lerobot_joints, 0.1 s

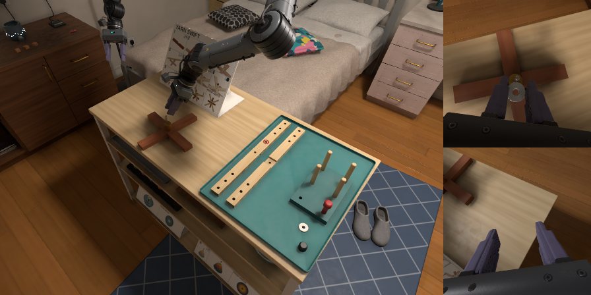R joints 38 88 -85 117 -11 -6 -115, 386 -362 185, 49 37 -79, 60 -80 0, 56. L joints 66 29 -115 106 -22 -49 -70, 425 29 122, 49 -27 -83, -49 -87 0, 28. Torso joints 589. Base. Camera 948 739 825, -52 -44 -74, -64 76 0
{"right_j1.pos": 38.2, "right_j2.pos": 88.3, "right_j3.pos": -84.8, "right_j4.pos": 116.9, "right_j5.pos": -10.9, "right_j6.pos": -6.3, "right_j7.pos": -115.4, "right_grip.pos": 60, "left_j1.pos": 65.8, "left_j2.pos": 28.8, "left_j3.pos": -115.3, "left_j4.pos": 106.1, "left_j5.pos": -21.6, "left_j6.pos": -48.9, "left_j7.pos": -70.5, "left_grip.pos": 30, "t1.pos": 588.6, "forward.pos": 0.0, "left.pos": 0.0, "turn_left.pos": 0.0}

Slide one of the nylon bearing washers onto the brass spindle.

{"right_j1.pos": 38.1, "right_j2.pos": 88.3, "right_j3.pos": -84.8, "right_j4.pos": 117.0, "right_j5.pos": -10.8, "right_j6.pos": -6.4, "right_j7.pos": -115.5, "right_grip.pos": 60, "left_j1.pos": 65.5, "left_j2.pos": 26.8, "left_j3.pos": -114.3, "left_j4.pos": 102.0, "left_j5.pos": -22.4, "left_j6.pos": -46.7, "left_j7.pos": -70.4, "left_grip.pos": 0, "t1.pos": 588.6, "forward.pos": 0.0, "left.pos": -0.2, "turn_left.pos": 0.0}
